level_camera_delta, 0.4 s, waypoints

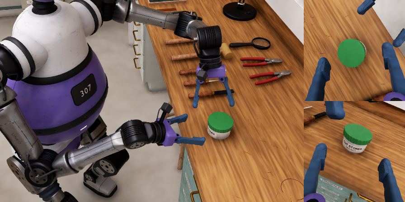R 142 850 769, 87 30 38, 41 -4 -91, 100. L 207 779 819, 13 90 -43, -97 21 14, 100. Camera 903, 1 69 73, 100 -1 0

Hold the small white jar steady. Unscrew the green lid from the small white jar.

R530518512503506504500 L523500503517494483500
